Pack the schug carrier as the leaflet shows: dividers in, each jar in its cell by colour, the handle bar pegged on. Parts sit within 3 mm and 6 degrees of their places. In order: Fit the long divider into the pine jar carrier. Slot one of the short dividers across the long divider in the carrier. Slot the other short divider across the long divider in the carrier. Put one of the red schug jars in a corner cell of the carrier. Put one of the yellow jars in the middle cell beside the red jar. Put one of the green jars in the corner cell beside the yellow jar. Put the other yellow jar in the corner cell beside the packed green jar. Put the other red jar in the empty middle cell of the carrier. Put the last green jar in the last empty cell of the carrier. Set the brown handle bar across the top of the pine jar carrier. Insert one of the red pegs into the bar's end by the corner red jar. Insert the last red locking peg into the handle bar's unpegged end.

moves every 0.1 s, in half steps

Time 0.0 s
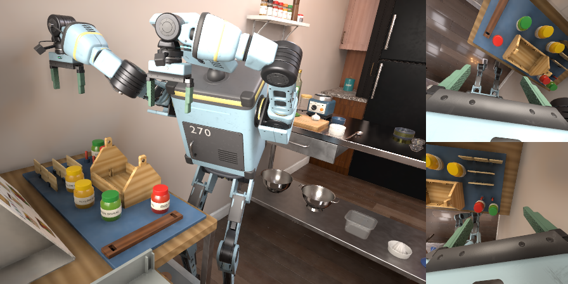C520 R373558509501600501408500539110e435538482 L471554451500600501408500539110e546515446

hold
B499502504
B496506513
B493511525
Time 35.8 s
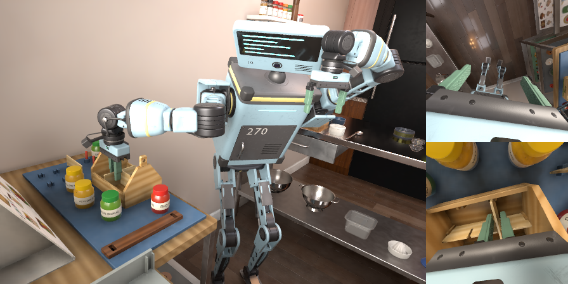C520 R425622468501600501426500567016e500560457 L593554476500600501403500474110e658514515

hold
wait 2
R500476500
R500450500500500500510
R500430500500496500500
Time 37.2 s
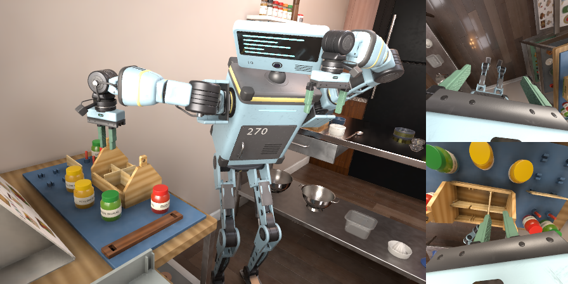C520 R418594471501600501405501530026e493544460 L593554476500600501403500474110e658514515

R456490519501464502500e458476514
R456496519500464500500e458482514
R458502518500464500500
R456506519500466500500
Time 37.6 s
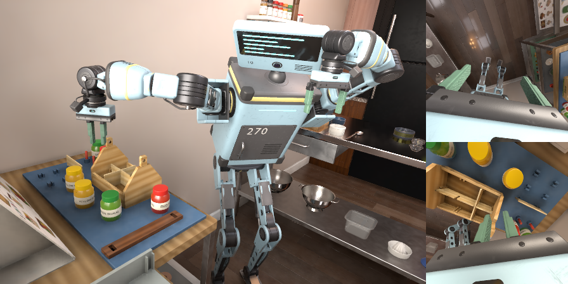C520 R410593474501600501400501506026e484540463 L593554476500600501403500474110e658514515

R458510518500466500500
R458514518500464500500
R459518518498464501500
R459520518498464501500
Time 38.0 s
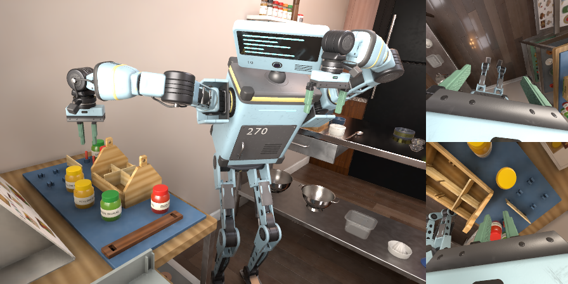C520 R399596479501600501403501476026e474540466 L593554476500600501403500474110e658514515

R461522517500464500500
R463526516500464500500
R465528516501464502500
R466530513499466503500
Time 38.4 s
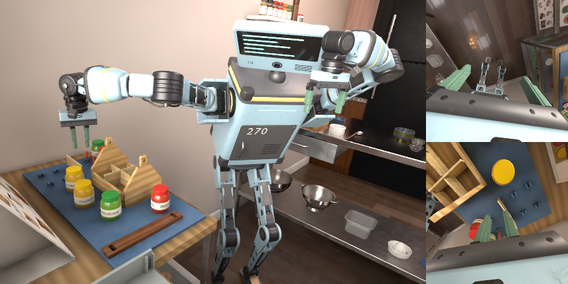C520 R392601482501600501411502454026e466541470 L593554476500600501403500474110e658514515

R468534512498466501500
R476536510500466500500
R482536508500470500500
R491528505500478500500
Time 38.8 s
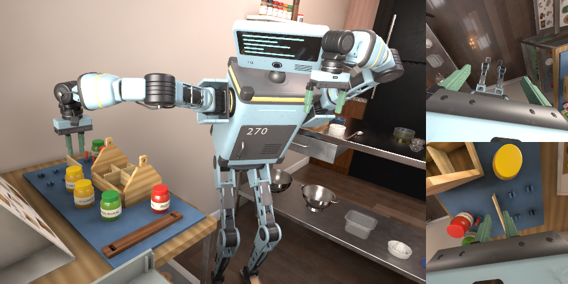C520 R385609484501600501428502431026e460544472 L593554476500600501403500474110e658514515

R496520501501484502500
R498510501
R500502500500498500500
R500500500
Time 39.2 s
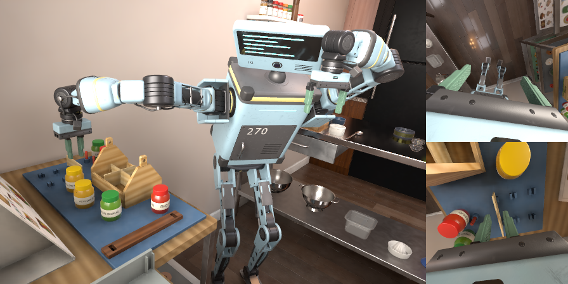C520 R385612485501600501433501425026e459545472 L593554476500600501403500474110e658514515

hold
hold
R500516500498500501500
R500534500
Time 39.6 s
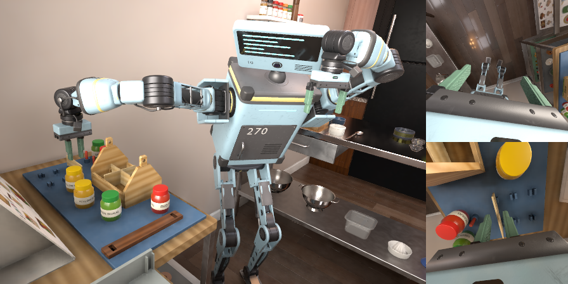C520 R385614485501600500434501425026e459545472 L593554476500600501403500474110e658514515

R501546502
R500548500
R500536500
R500520500
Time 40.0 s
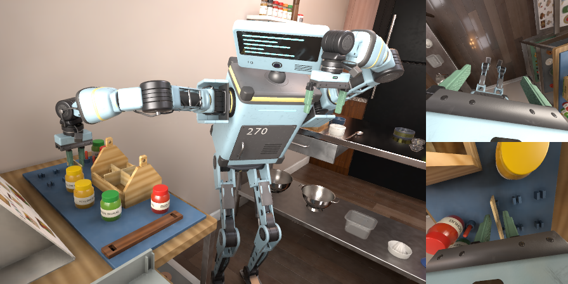C520 R385622485501600501434501425026e458549472 L593554476500600501403500474110e658514515

hold
hold
R500500500500500500474
R500500500
hold
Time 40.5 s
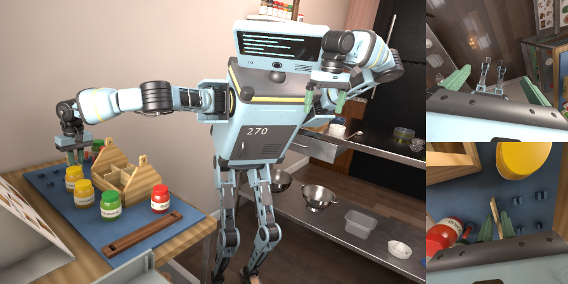C520 R385623485501600500434501425011e458550472 L593554476500600501403500474110e658514515

hold
hold
hold
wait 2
R500474500
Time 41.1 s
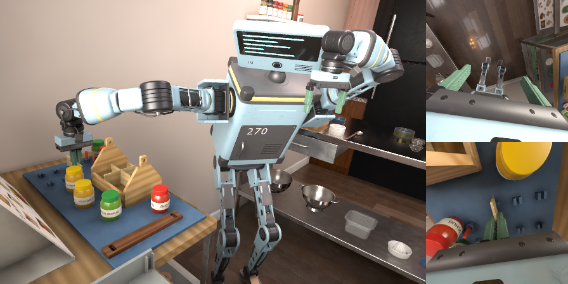C520 R385623485501600500434501425003e458550472 L593554476500600501403500474110e658514515

R501448497500502500500
R499436485499510498500
R498436473500522500500
R500440462500530500500
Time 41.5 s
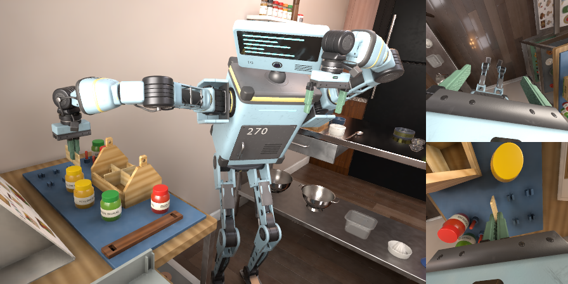C520 R385610482501600500427501431003e459545472 L593554476500600501403500474110e658514515

R505444456500536500500
R512448454500538500500
R519450456500538500500
R526452458499538498500
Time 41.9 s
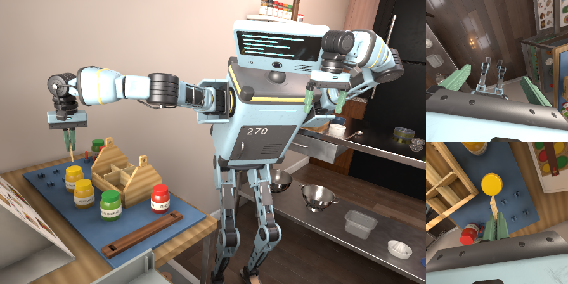C520 R387600473500600500413500451003e464543470 L593554476500600501403500474110e658514515

R532454458499538498500
R540458462500538500500
R545462464500536500500
R550466467500536500500
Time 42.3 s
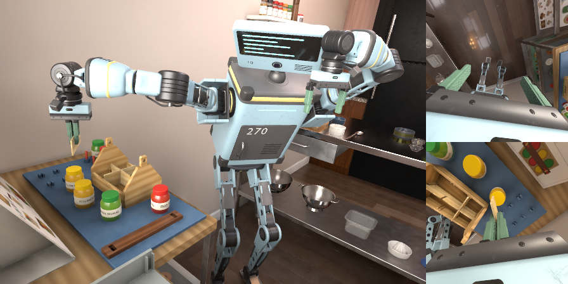C520 R396589464500600500402500481003e472540467 L593554476500600501403500474110e658514515

R553470468500538500500
R558474471500538500500
R561480476500538500500
R565488479501538497500e561498486
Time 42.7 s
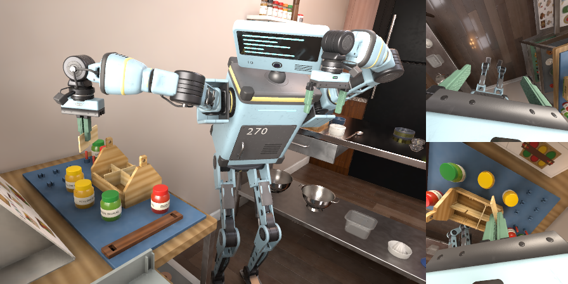C520 R407584458500600500400500506003e484539463 L593554476500600501403500474110e658514515

R566494483501538497500e561500488
R567502486500538500500
R568508490500538500500
R566520497500536500500
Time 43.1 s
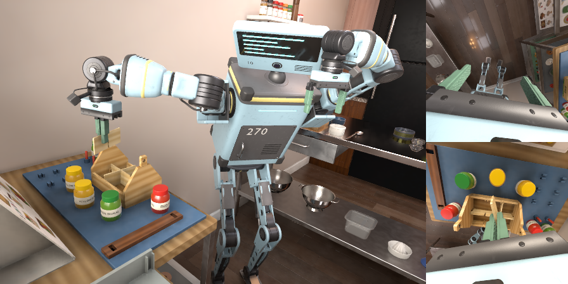C520 R423584455500600500407500538003e499541461 L593554476500600501403500474110e657515515

R562530503499536498500
R552538506501536497500
R541540510502532499500
R527536512500526500500
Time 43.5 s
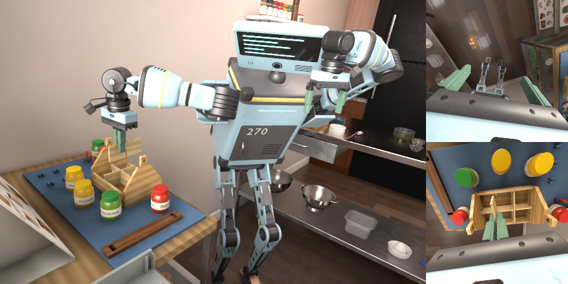C520 R434591456500600500419500558003e510547459 L593554476500600501403500474110e657515515

R516526510500518500500
R508514506
R503504501500502500500
hold
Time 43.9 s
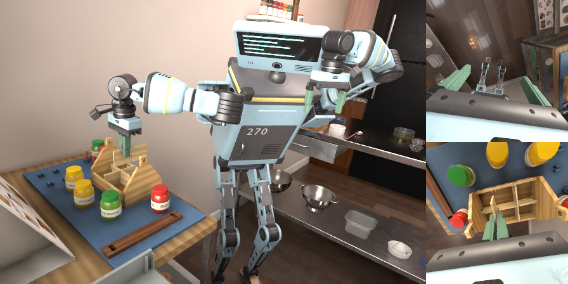C520 R437595457500600500426500567003e513550459 L593554476500600501403500474110e657515515

hold
hold
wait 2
R500520500502500499500
R500538500503500497500
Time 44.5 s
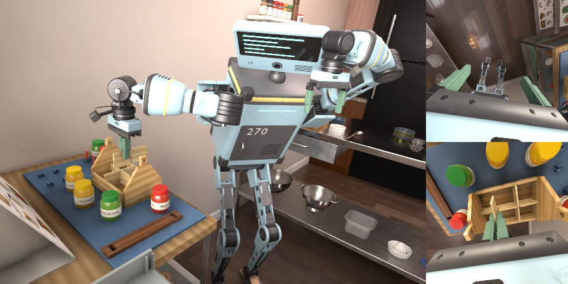C520 R437598458500600501426499567003e513551459 L593554476500600501403500474110e657515515

R500546500503500497500
R500546500503500497500
R500546500
R500544500502500499500
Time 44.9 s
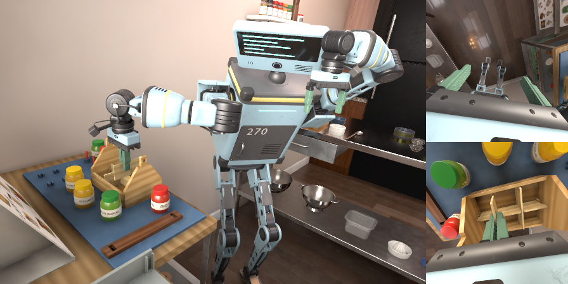C520 R437607457502600503426500567003e512556458 L593554476500600501403500474110e658515515

R502534499502500499500
R501520497
R499510498
R497504499
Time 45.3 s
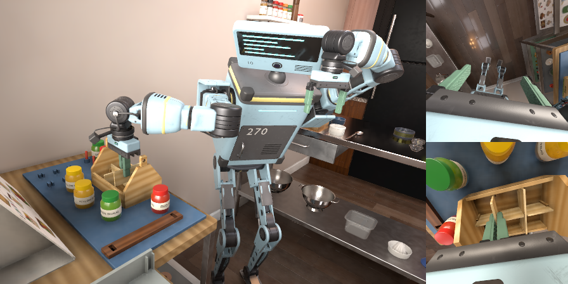C520 R437612457502600504426499567003e512559458 L593554476500600501403500474110e657515515

R498506501497500503500e503492501
R501508502494500506500e513496502
R501506502
R499504503
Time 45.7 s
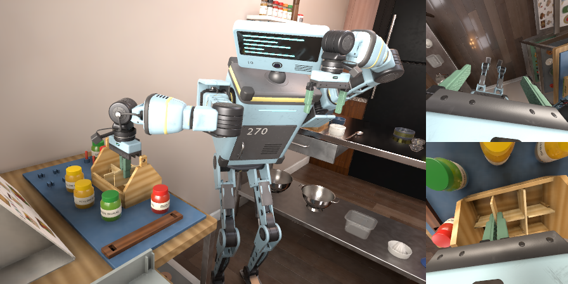C520 R437614458500600501426499567003e514559458 L593554476500600501403500474110e658514515

R495500504
R495500504
R497502503
R500506500
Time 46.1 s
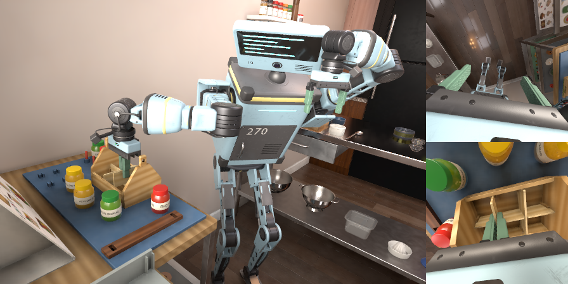C520 R436614458500600501426500567003e513559458 L593554476500600501403500474110e658514515

R500506500
hold
hold
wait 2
R500512500
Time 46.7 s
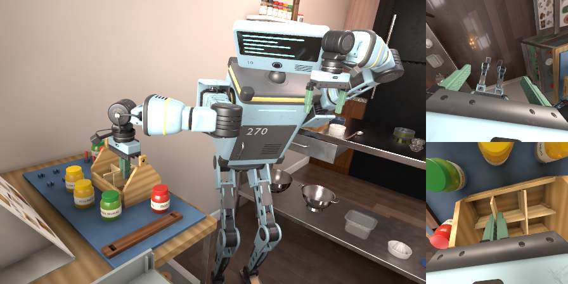C520 R436614458500600501426499567003e513559458 L593554476500600501403500474110e658514515

R500526500
R500530500
R501526502
R501518502
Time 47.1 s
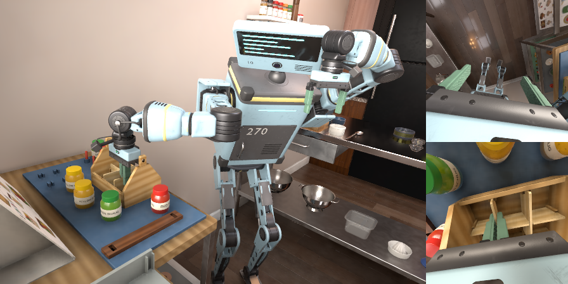C520 R436620458500600501426499567003e513563458 L593554476500600501403500474110e658514515

R500512500
hold
hold
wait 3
R500500500500500500513
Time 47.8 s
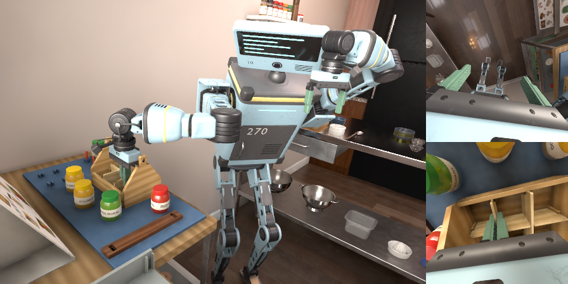C520 R436622458500600501426499567003e513563458 L593554476500600501403500474110e658514515

hold
hold
hold
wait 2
R500474500
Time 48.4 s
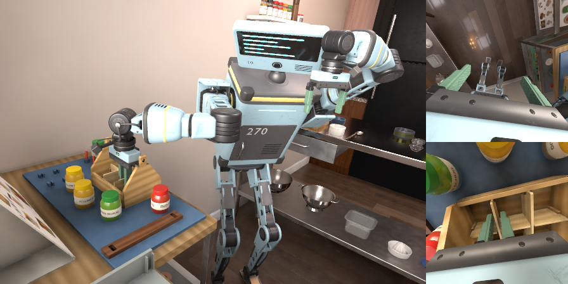C520 R436622458500600501426499567016e513563458 L593554476500600501403500474110e658514515

R500446500
R500420500
R499408498500498500540
R496424489497488499540
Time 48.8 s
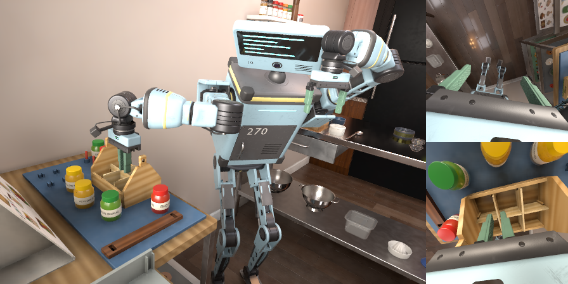C520 R436609458500600501426499567017e513555458 L593554476500600501403500474110e658514515

R493448477497476499540
R491466467496466499527
R494476462494464500500
R500480460494464500500
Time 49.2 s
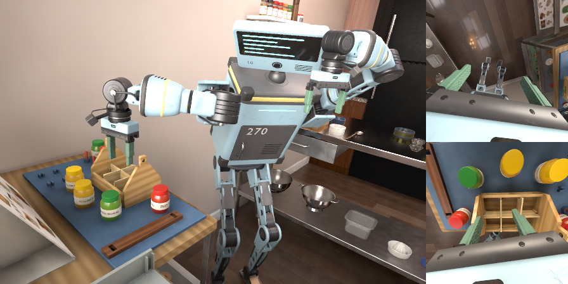C520 R435597451501600498412502548064e511549459 L593554476500600501403500474110e658514515

R505484458494462500500
R512490458494462500500
R519494460496464499500
R526500464496464499500e514488504
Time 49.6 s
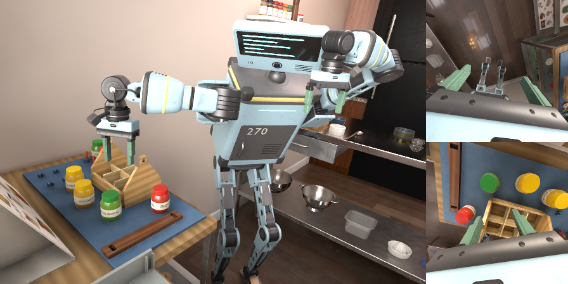C520 R437594443502600494402504522064e511547459 L593554476500600501403500474110e658514515

R530506469494462500500
R533508472494462500500
R537512477494464500500
R538514481494464500500
